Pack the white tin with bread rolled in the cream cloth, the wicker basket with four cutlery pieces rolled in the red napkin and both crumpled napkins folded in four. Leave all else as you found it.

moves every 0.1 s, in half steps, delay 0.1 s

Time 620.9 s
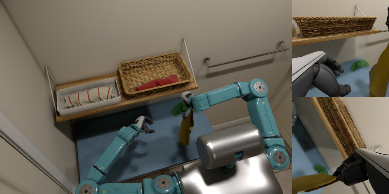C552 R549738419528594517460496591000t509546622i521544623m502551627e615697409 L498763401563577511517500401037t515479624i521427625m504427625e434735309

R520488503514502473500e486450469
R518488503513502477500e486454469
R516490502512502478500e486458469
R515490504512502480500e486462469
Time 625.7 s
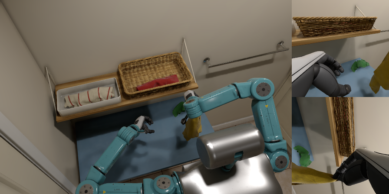C552 R557733421557576530461493592000t509547622i520539621m502552627e610680396 L498763401563577511517500401037t515479624i521427625m504427625e434735309

R501498496488486505500 L503516497501500496500
R501500496486484504500 L503516497499500496500
R501500498486484504500 L501516498499500496500
R501500498486484504500 L501516498502500494500
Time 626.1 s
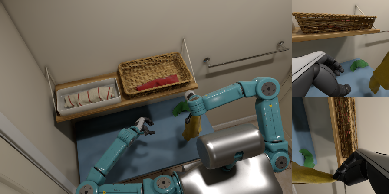C552 R557733420551581529451500587000t509547622i520539621m502552627e616680397 L498767400566574511517499401037t515479624i521427625m504427625e434736308

R499500496484484504500 L503516497502500494500
R499500496484482504500i498485491 L503518497502500494500
R501500498484480506500 L503520497502500494500
R501500498484480506500 L503520497502500494500
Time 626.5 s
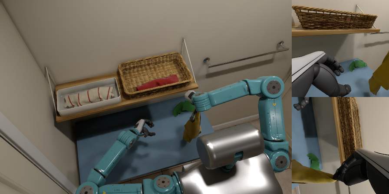C552 R557733419545585526440507580000t509547622i520538621m502552627e623682399 L499770400569572512517500401037t515479624i521427625m504427625e434737306

R501500496482480505500 L503520497502500494500
R501498496482478505500 L503522497500500494500
R501498498479476507500 L503524497500500494500
R501500498479476507500 L503524497500500494500
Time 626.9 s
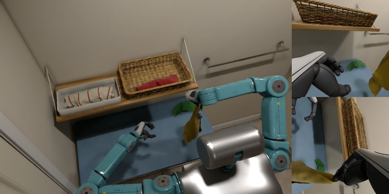C552 R557733418538590522428514568000t509547622i519535619m502552627e629686403 L500774399572568512517500401037t515479624i521427625m504427625e434738305

R501500498479476507500 L503524497502500492500
R501500496479476507500 L504524495502500492500
R501500496477474508500 L504526495502500492500
R501500496477474508500 L504526495502500492500
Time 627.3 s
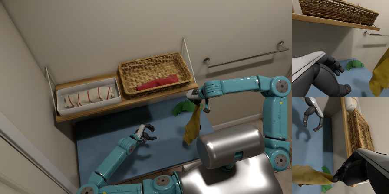C552 R556733417530594514417519552000t509547622i519534619m502552627e635692406 L501779398576564512516500401037t515479624i521427625m504427625e434739305

R499500498477474508500 L505526497500500492500
R499502496478474506500 L505528495500500492500
R501502498478472506500 L505528495502500492500
R501500498478472506500 L504526495502500492500
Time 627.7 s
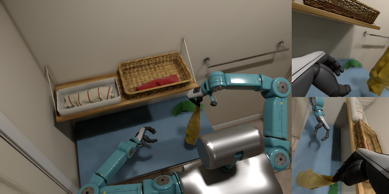C552 R556734416523597503407521531000t508547622i519534618m502553628e638699409 L502785397579560513516500401037t515479624i521427625m504427625e435741305

R499500498477474508500 L503526497500500492500
R499502496479476507500 L503526497500500492500
R499502496479476507500 L505526495502500492500
R501500498479476507500 L504524495502500494500
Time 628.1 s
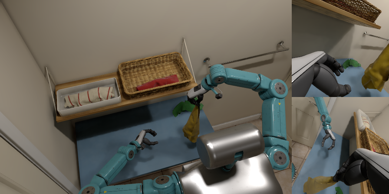C552 R556734415519598492402519510000t508547622i519533618m502554628e638705412 L503790396583555513516500401037t515479624i521427625m504427625e435743305

R499500498479476507500 L503522497502500494500
R499502498482478505500 L503522497502500494500
R499502498482478505500 L503522497500500494500
R499502498482480505500 L503522497500500494500
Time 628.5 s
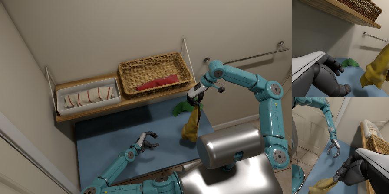C552 R556734414516597481402515491000t508547622i519533618m502554628e636711414 L504795396585551514517500401037t515479624i521427625m504427625e436748305

R499502498484480506500 L503520497502500494500
R499502498484482504500 L503518497502500494500
R499500498486482504500e486510504 L503516497502500494500
R501502498486484504500 L503516497
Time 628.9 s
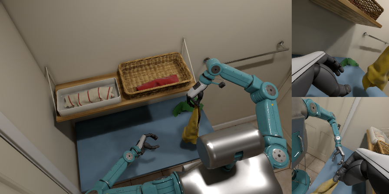C552 R555734413516594471404509475000t508547622i519533618m502554628e632714415 L504799395587547514516500401037t515479624i521427625m504427625e438754303

R501502498486484504500 L503518497501500496500
R498502499487484503500 L502516499501500496500
R498502499487484503500 L501516498502500494500
R499500498489486503500 L501514498
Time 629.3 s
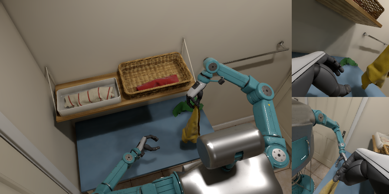C552 R555734413517592465407503464000t508547622i519533618m502554628e628717416 L505802395589544515516500401037t515479624i521427625m504427625e440759301

R499500498493492502500i499491494
hold
hold
hold
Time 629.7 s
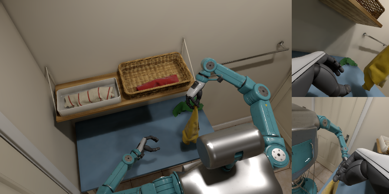C552 R555734412518591462409500459000t508548622i519534618m502554628e627718416 L505803394589543515516500401037t515479624i521427625m504427625e440760301

hold
hold
hold
hold
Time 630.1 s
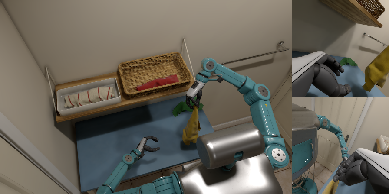C552 R555734412518591462409500459000t508548622i519534618m502554628e627718416 L505803394589543515516500401037t515479624i521427625m504427625e440760301

hold
hold
hold
hold
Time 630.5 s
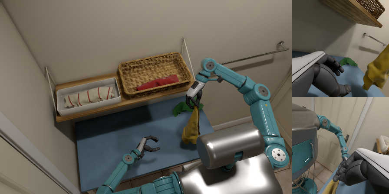C552 R555734412518591462409500459000t508548622i519533618m502554628e627718416 L505803394589543515516500401037t515479624i521427625m504427625e440760301

hold
hold
hold
hold
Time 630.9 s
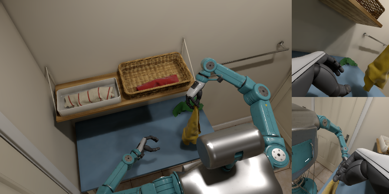C552 R555734412518591462409500459000t508548622i519533618m502554628e627718416 L505803394589543515516500401037t515479624i521427625m504427625e440760301

hold
hold
hold
hold
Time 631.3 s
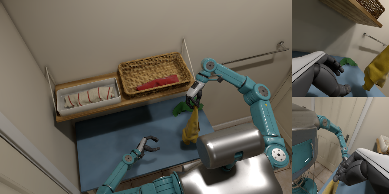C552 R555734412518591462409500459000t508548622i519533618m502554628e627718416 L505803394589543515516500401037t515479624i521427625m504427625e440760301

hold
hold
hold
hold
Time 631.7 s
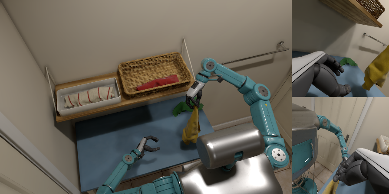C552 R555734412518591462409500459000t508548622i519533618m502554628e627718416 L505803394589543515516500401037t515479624i521427625m504427625e440760301

R499500504500508500500
R496500505500516500500
R495500505500520500500
R495500505499522502500
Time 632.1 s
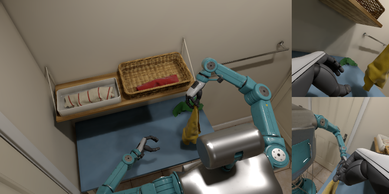C552 R554734413515591461406501466000t508547622i519533618m502554628e629718416 L505803394589543515516500401037t515479624i521427625m504427625e440760301

R492500506499524502500
R494500507500526500500
R492500506500528500500e531490494
R492498506500530500500e531492494
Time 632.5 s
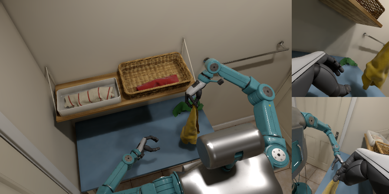C552 R553734414507591458401500483000t508547622i519533618m502554628e635717415 L505803394589543515516500401037t515479624i521427625m504427625e440760301

R492500506500532500500m504480489e526492495
R492500508500534500500
R492498508499536502500
R492500506499536502500
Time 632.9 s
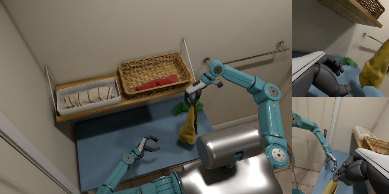C552 R550734415497591458400500507000t509548622i519533618m502554628e640716414 L505803394589543515516500401037t515479624i521427625m504427625e440760301

R490500507500536500500
R490500507500538500500
R490500507500538500500
R490500506500536500500e520478489
